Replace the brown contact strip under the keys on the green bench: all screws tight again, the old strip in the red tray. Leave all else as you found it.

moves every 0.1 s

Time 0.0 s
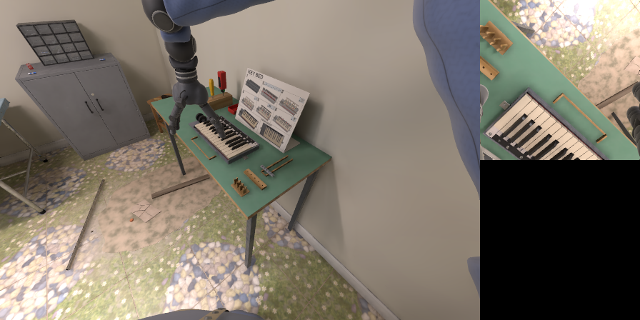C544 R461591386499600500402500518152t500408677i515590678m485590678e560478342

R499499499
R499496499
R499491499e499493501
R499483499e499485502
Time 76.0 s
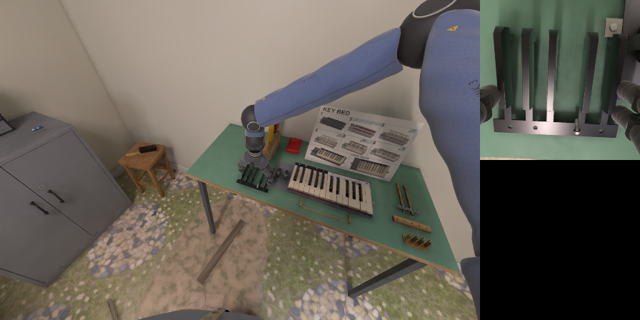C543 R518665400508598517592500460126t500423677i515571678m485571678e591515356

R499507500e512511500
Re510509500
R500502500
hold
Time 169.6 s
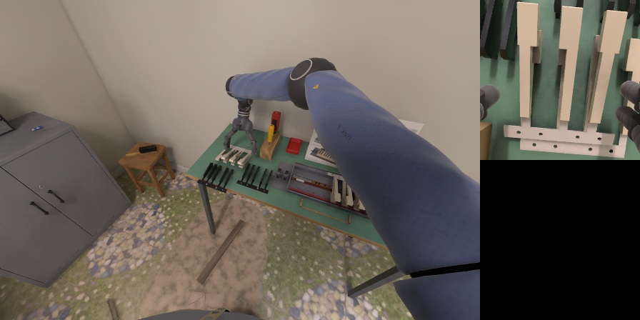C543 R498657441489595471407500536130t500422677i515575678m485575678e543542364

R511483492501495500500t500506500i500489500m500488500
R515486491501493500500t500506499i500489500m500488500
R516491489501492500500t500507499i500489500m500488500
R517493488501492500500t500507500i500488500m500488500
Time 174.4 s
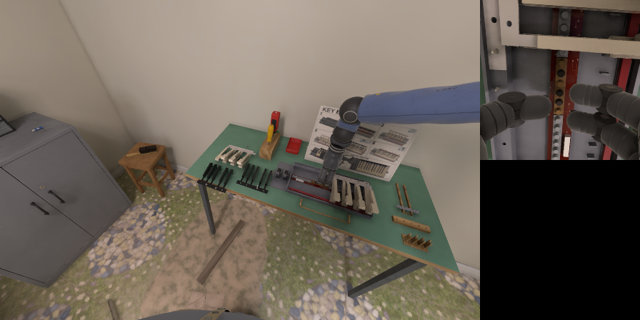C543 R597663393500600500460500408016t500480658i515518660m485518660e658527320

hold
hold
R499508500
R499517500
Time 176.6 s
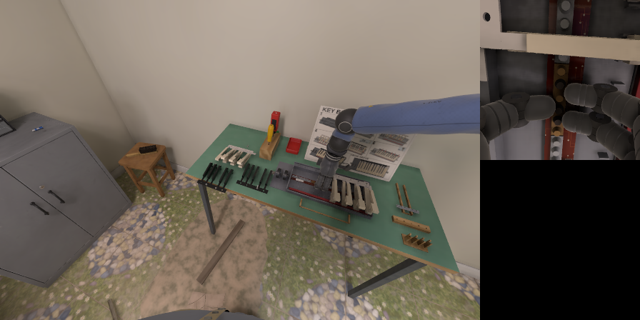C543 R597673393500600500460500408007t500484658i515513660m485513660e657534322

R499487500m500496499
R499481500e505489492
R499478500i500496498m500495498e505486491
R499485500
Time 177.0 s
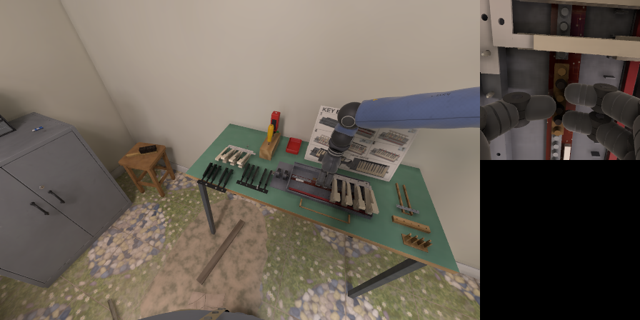C543 R597666393500600500460500408007t500484658i515514660m485513660e658529320

hold
hold
hold
R497488504500503500500
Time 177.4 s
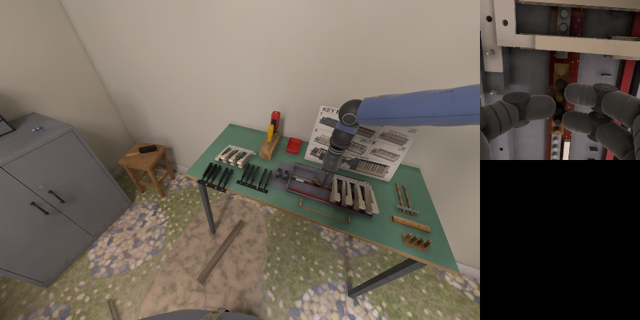C543 R597665393500600500460500408007t500484659i515513660m485513660e658528320

R495477510500506500500
R490474523501514500500
R485479535502522500500
R482485544502527499500e480500520
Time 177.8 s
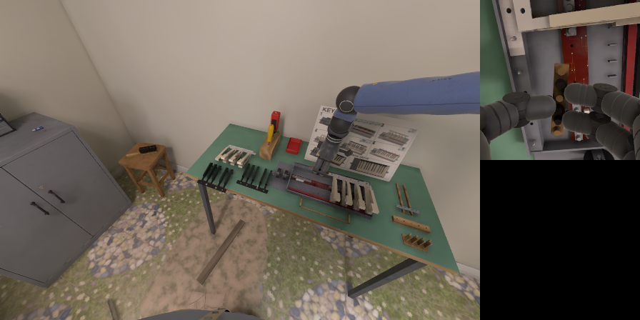C543 R593655403500600502442501419007t500484659i515513660m485513660e654525324

R481491547503529499500e476504524
R480494548503530500500e476510524
R481495548504531500500e476512523
R481495547504531499500e472510524
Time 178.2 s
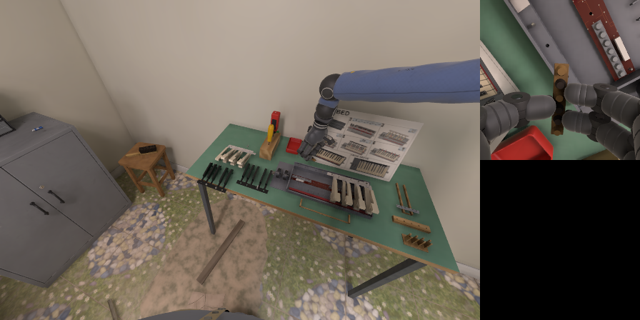C543 R585652423501600505411503454007t500484659i515513660m485513660e640528336

R481494546504531498500
R482494547503530497500
R483495548503530497500
R486499548504530497500e454508526
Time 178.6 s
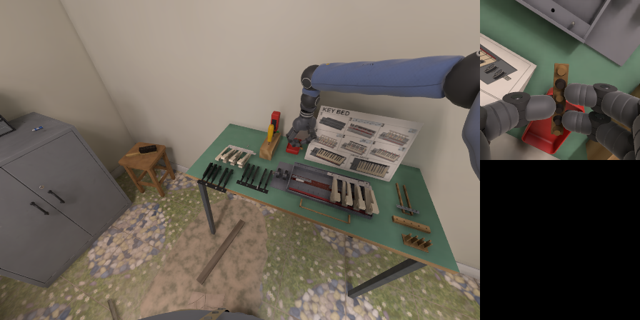C543 R577649444506600506400506500007t500484659i515513660m485513660e621533349

R491505546503529497500e451505523
R497509536503522498500e462511518
R501513522502514498500
R503510509502507498500
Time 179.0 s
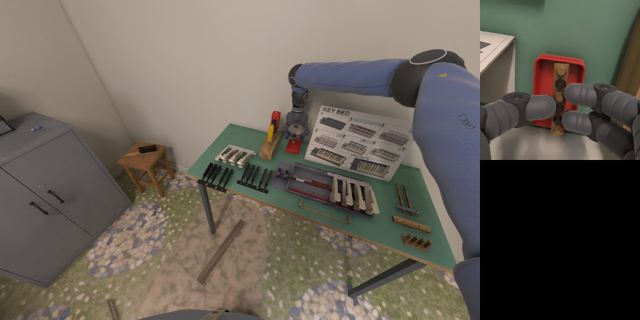C543 R575653460511599505406508534007t500484659i515513660m485513660e601538358

R502503502
hold
hold
R502506504
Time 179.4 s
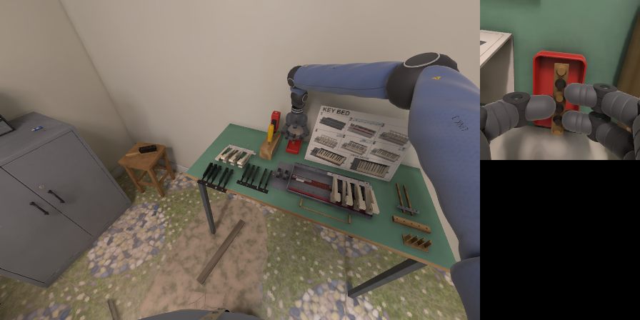C543 R575654460512599507407509536007t500484659i515513660m485513660e601539358

R506514507500501500500
R508522509500502500500
R508526509
R505524506501501500500
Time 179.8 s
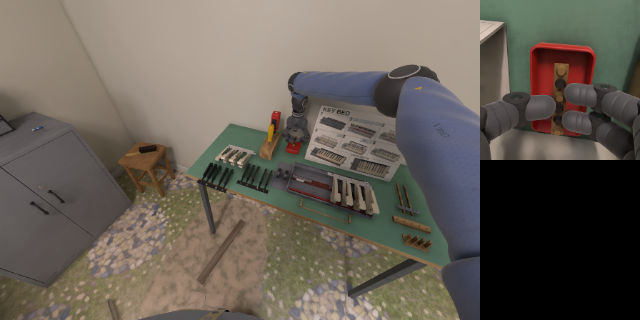C543 R579663464512599506408509537007t500484659i515513660m485513660e597546360

R501518502
R499508500
hold
hold
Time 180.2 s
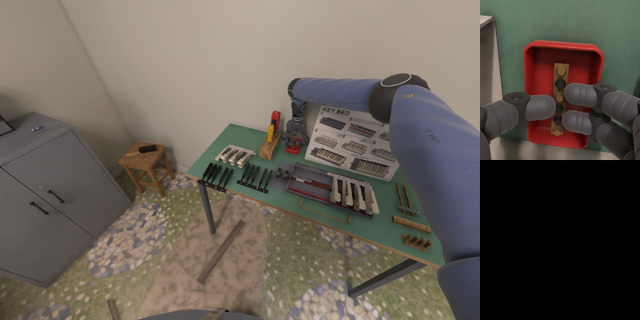C543 R580668465512599506408508538007t500484659i515513660m485513660e596550360

hold
R499498499t500504498i500497499m500497499
R498497499t500501499i500499499m500499499
R498495499t500499500i500501500m500501500
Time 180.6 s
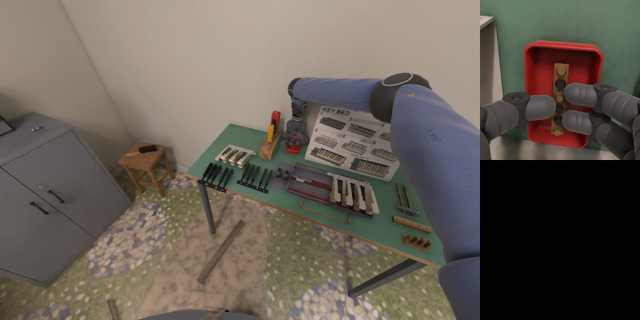C543 R579668465512599507408508538007t500484659i515513660m485513661e597549360

R498494499500499500500t500497500i500502500m500502500
R497492499500492500500t500496500i500504500m500504500
R495490497500483500500t500496500i500505500m500506500e513483495
R491485492500474500500e520476492
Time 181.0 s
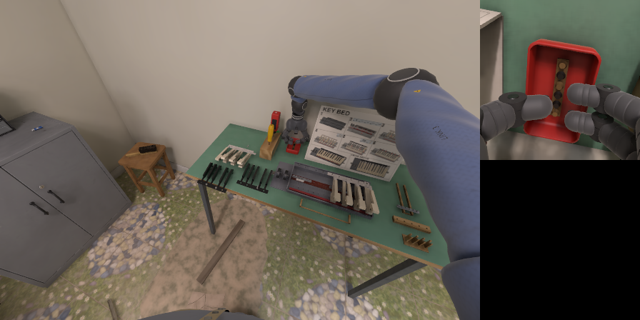C543 R578665464511599508404509525014t500480659i515517660m485517660e599545359

R486481484499469501500i500503500e529473487
R480483471499473503500e537474483
R477486459498478504500e540475480
R478487452498480504500
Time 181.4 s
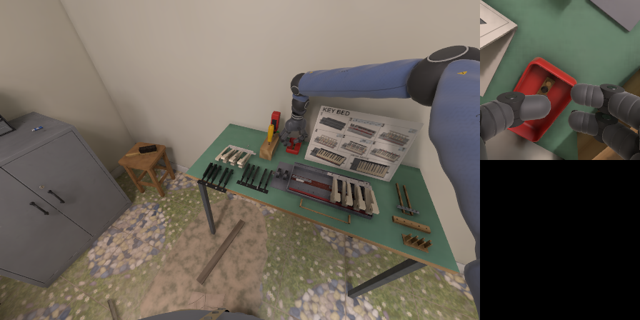C543 R570658453504599511401506484018t500479659i515520660m485520660e611533353

R484486451497481504500
R498488451497482504500
R512491452497483503500
R526493455497485501500e543485469
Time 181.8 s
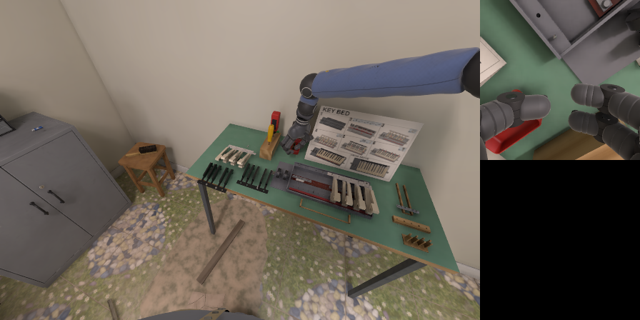C543 R570653432498600509410502457018t500479659i515520660m485520661e629525343

R534494459497487500500e541486468
R538495462497488500500e540489467
R540497463497488500500
R540496465497489499500
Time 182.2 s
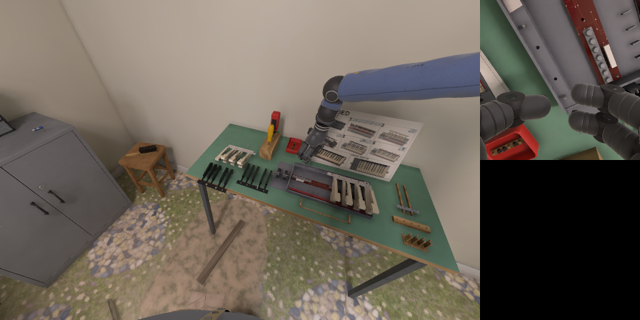C543 R586651415497600506420501440018t500479659i515520660m485520661e645519330

R541497466498490499500e542509463
R541497468498490499500
R543498468498491499500
R543497470498491499500
